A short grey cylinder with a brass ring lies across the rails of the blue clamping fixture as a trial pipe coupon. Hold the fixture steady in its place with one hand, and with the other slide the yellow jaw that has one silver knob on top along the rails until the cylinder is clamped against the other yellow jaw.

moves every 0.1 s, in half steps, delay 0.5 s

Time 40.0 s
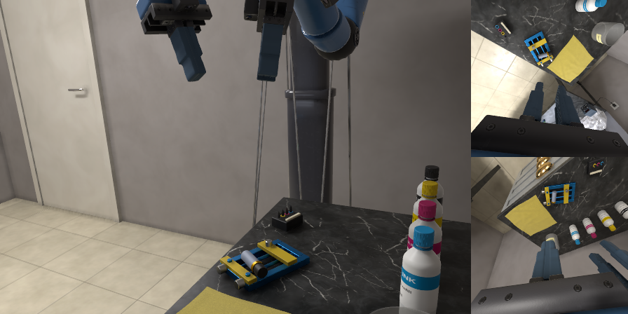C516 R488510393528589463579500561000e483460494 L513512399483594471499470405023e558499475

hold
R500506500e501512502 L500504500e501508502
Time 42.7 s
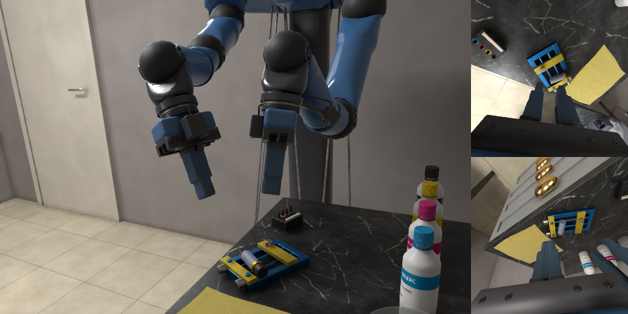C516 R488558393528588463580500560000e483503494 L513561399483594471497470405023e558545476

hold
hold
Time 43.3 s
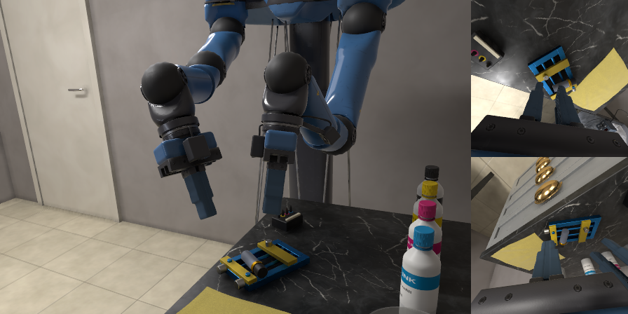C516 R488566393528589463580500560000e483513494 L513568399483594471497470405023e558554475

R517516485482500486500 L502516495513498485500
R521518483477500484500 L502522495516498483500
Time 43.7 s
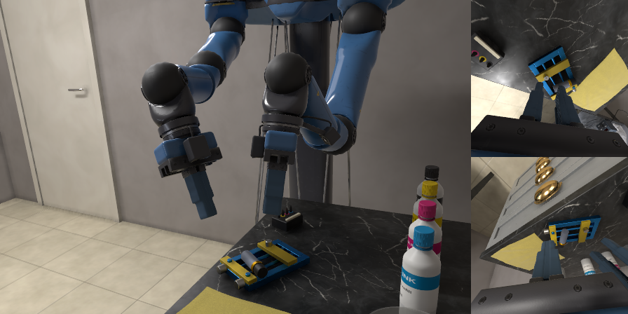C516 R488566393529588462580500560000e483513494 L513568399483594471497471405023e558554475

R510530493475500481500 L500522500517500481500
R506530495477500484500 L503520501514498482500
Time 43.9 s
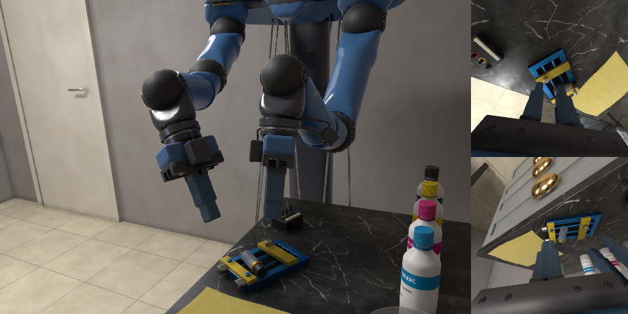C516 R490567391533584457580500560000e482518495 L514570398488596475496475403023e557552474

R504526498483500488500 L501518502508498489500
R502520499489502490500 L500514500503500496500
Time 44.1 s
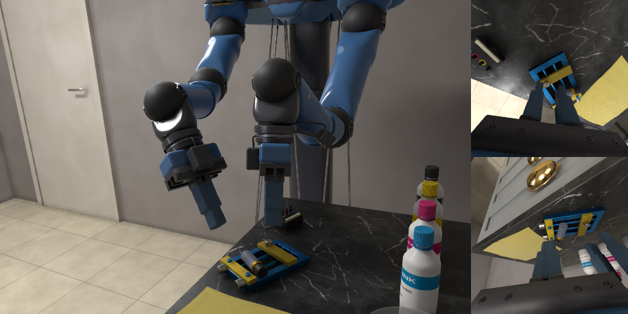C516 R492569389538578450580500560000e482523497 L514573397495598482495482402023e555549471

R502514499 L502510499
R501514502497500499500 L502508499
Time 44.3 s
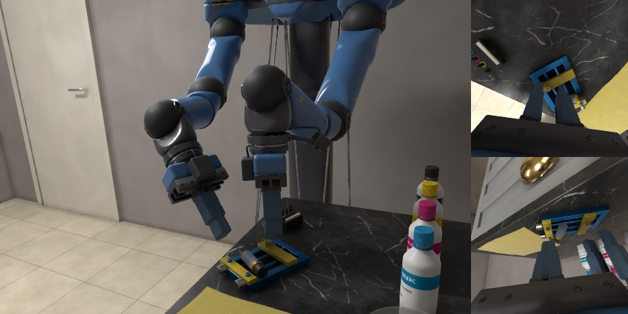C516 R493572388542571444580500560000e482529500 L514575397501599488494488401023e553544468

R501520502 L500508500
R500528500 L500506500
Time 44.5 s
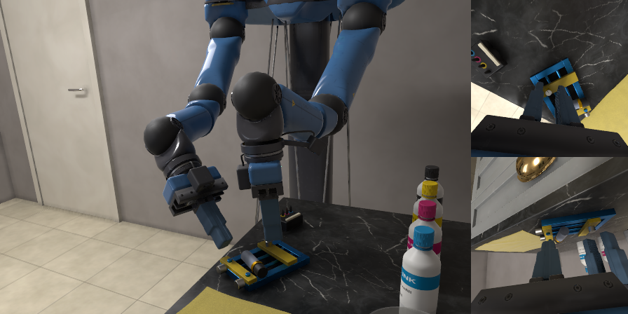C516 R494575387547563438580500560000e481534502 L514578397508599494494494400023e550540466

R501526502
hold
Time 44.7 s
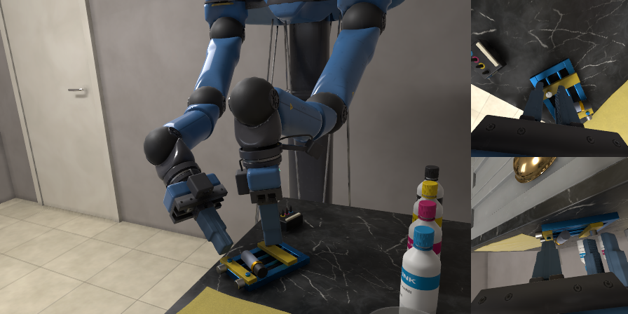C516 R494578387549559435580500560000e481536504 L514579397510599495494496400023e550539466

L498504496
hold
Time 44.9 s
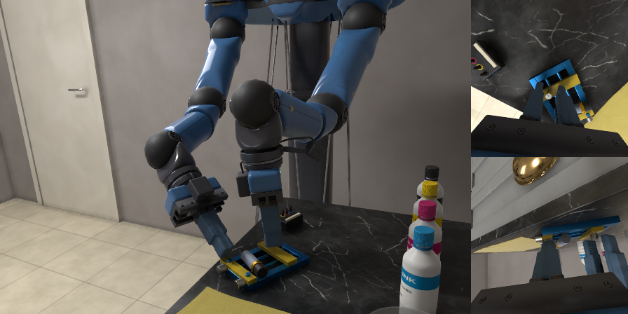C516 R494580387549557434580500560000e481536504 L514581397510599495494496400023e550539466

hold
hold
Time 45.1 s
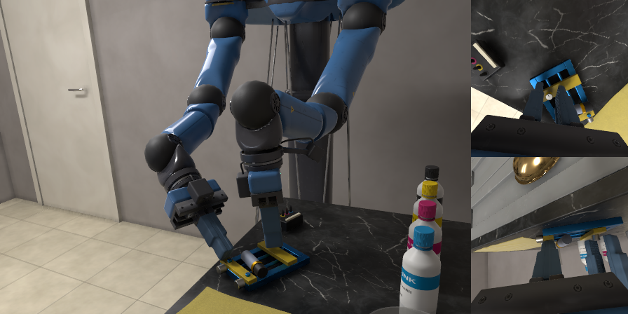C516 R494580387549556433580501560000e480535503 L514581397510599495494495400023e550540466

L498502496
L499504494
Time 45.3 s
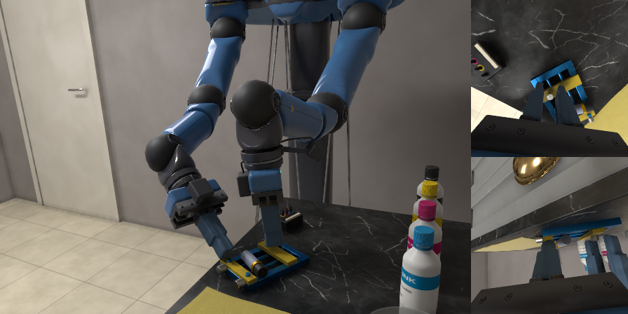C516 R494580387549556433580501560000e480535503 L514581398510599495494495400023e550540466

hold
hold
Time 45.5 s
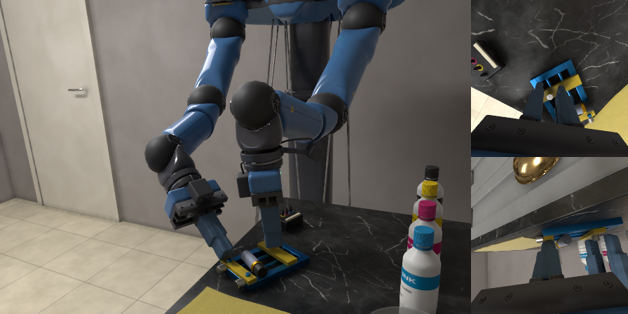C516 R494580387549556433580501560000e480535503 L514581397510599495494495400023e550540466

L498502496
hold
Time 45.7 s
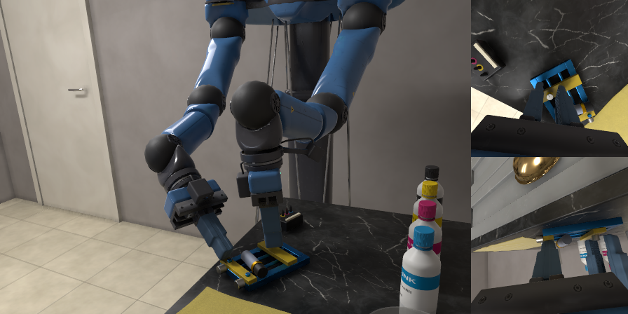C516 R494580387549556433580501560000e480535503 L514581398510599495494495400023e550540466

L498502496502500499477
hold
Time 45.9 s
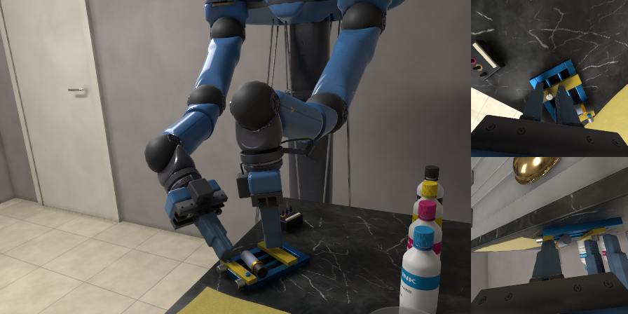C516 R494580387549556433580501560000e480535503 L514581397510599495494495400023e550540466

hold
hold
hold
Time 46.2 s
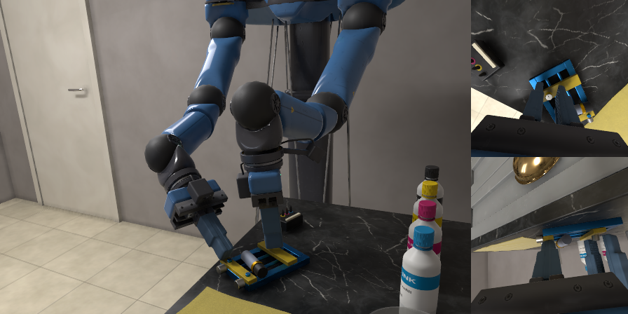C516 R494580387549556433580501560000e480535503 L514581397510599495494495400023e550539466

hold
hold
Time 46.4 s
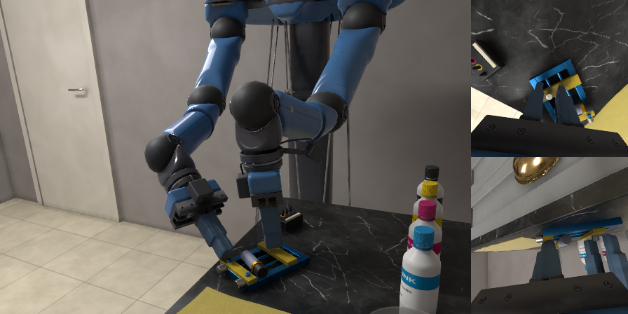C516 R494580387549556433580501560000e480535503 L514581397510599495494496400023e550539466

hold
L499504498500492500500
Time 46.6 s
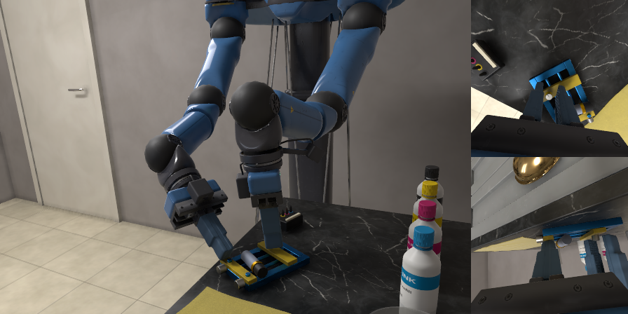C516 R494580387549556433580501560000e480535503 L514581397510599495494496400020e550539466

L499504498499476503500
L498504501499454503500
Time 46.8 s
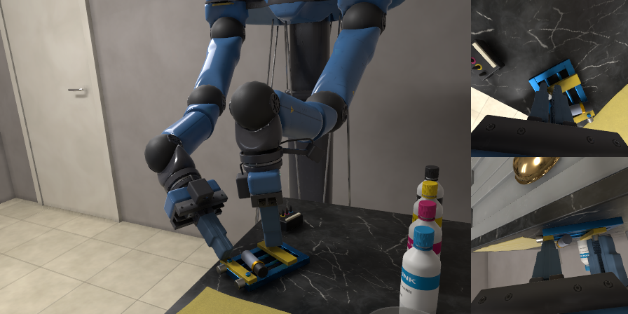C516 R494580387549556433580501560000e480535503 L514581397510599495494496400011e550539466

L499504503499434503500
L497504504499422503500
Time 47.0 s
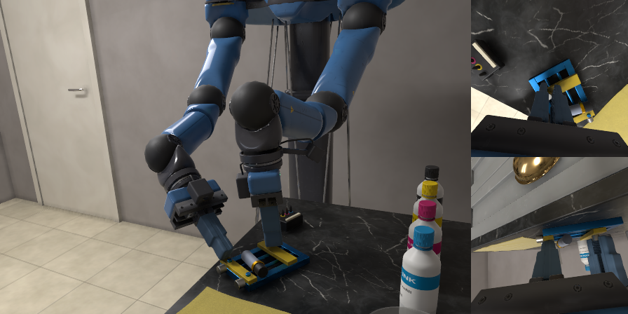C516 R494580387549556433580501560000e480535503 L514581397510599495494496400011e550539466

L495504504499416503500
L495504503497414504500
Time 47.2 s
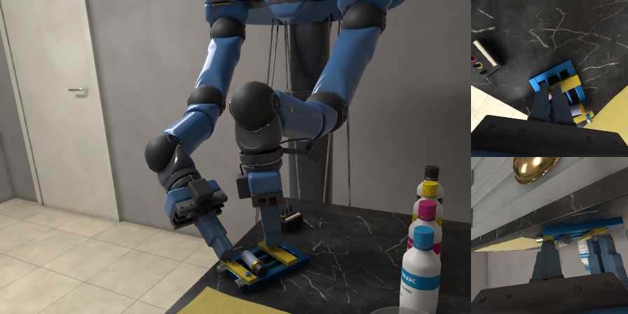C516 R494580387549556433580501560000e480535503 L514581397510599496499496400011e550539466

L494504501497414504500
L494504501499414503500
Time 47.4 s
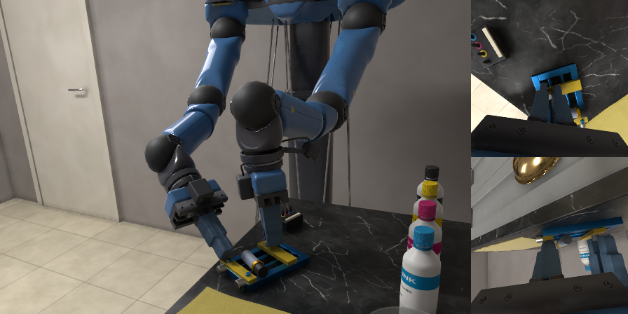C516 R494580387549556433580501560000e480535503 L514581398509600497520495402011e550539465

L493504499499416503500
L493504499497426504500
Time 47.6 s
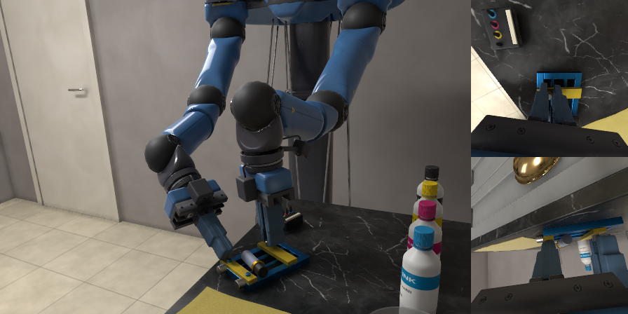C516 R494580387549556433580501560000e480535503 L514581398508600499550495413011e550538465

L495504498499446503500
L493502495499468503500
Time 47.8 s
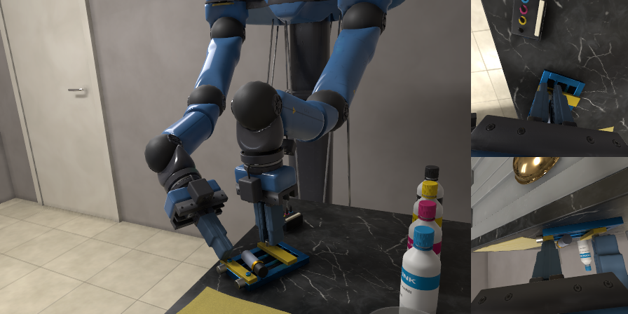C516 R494580387549556433580501560000e480535503 L513581399507600501575495435011e550538465

L487502491500486504500
L479502484500498504500
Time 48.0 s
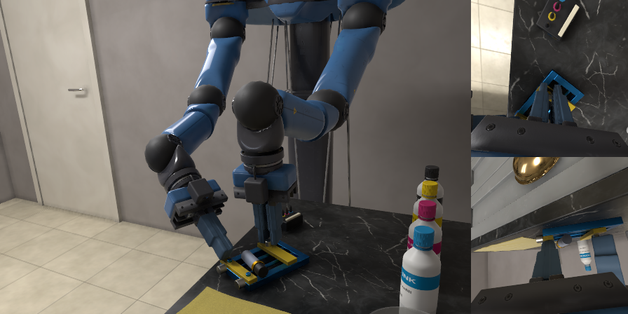C516 R494580387549556433580501560000e480535503 L513581399505600502593496463011e550538465

L475502481501502506500
L473502482500500509500
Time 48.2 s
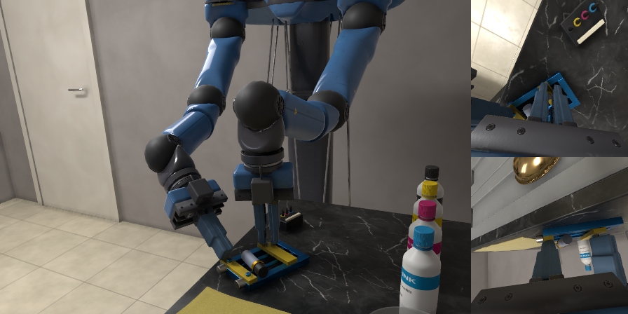C516 R494580387549556433580501560000e480535503 L512581400503600502599497488011e551538465

L476502483500500509500
L479502484499500507500
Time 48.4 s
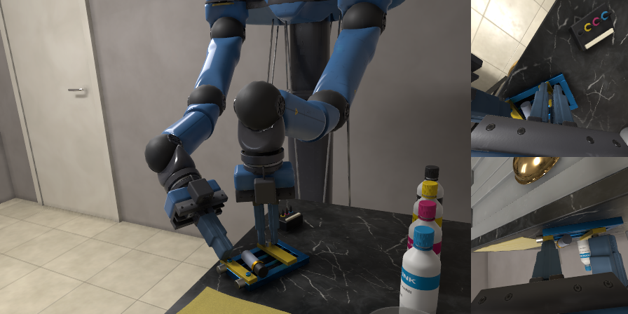C516 R494580387549556433580501560000e480535503 L511581399502600502600498498011e551538465

L481502487499500507500
L483502488
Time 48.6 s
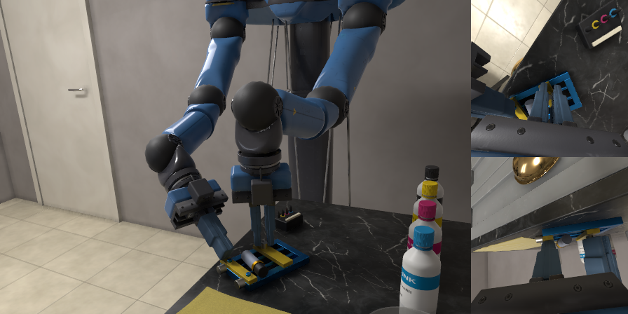C516 R494580387549556433580501560000e480535503 L509581398501600502600499498011e550536464

L486502489
L489502492
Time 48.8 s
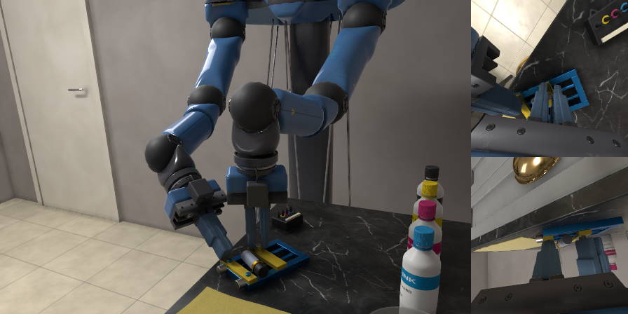C516 R494580387549556433580501560000e480535503 L507581396498600502600502498011e549533462

hold
hold
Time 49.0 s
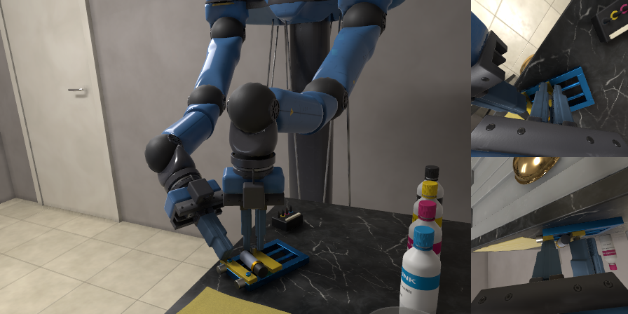C516 R494580387549556433580501560000e480535503 L505581395496600502600504498011e548531461

L495502494497518504500
L497502493498538505500
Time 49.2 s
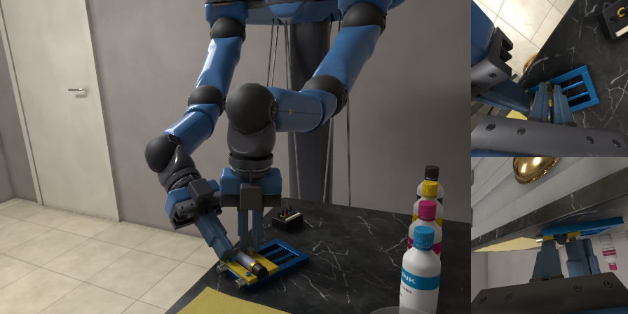C516 R494580387549556433580501560000e480535503 L504581394495600502600505498011e548529460

L499504494497560508500
L501504493495580509500
